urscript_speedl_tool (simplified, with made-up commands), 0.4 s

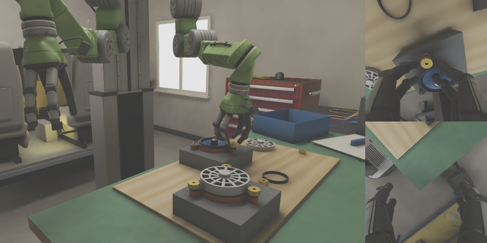R -256 116 536, 13 99 -9, 17 -11 -98, 126, tips 18 -74 147, 18 74 147, -18 74 147, -18 -74 147. L 153 247 812, -7 98 17, -92 0 -39, 28, tips 18 22 147, 18 -22 146, -18 -22 146, -18 22 147. Base. Camera 351, 0 23 97, 100 -1 0

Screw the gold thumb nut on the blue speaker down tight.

right: speedl(in_tool([0.000, 0.000, 0.000, 0.00, 0.00, 0.00]), a=5)
right: rq_move(0)
right: set_thumb([0.000, 0.000, 0.000])
right: set_index([0.000, 0.000, 0.000])
right: set_middle([0.000, 0.000, 0.000])
right: set_ring([0.000, 0.000, 0.000])
left: speedl(in_tool([-0.001, 0.006, -0.001, -0.06, 0.00, -0.34]), a=5)
left: rq_move(199)
left: set_thumb([0.000, 0.000, 0.000])
left: set_index([0.000, 0.000, 0.000])
left: set_middle([0.000, 0.000, 0.000])
left: set_ring([0.000, 0.000, 0.000])
set_base([0.000, 0.000, 0.000])
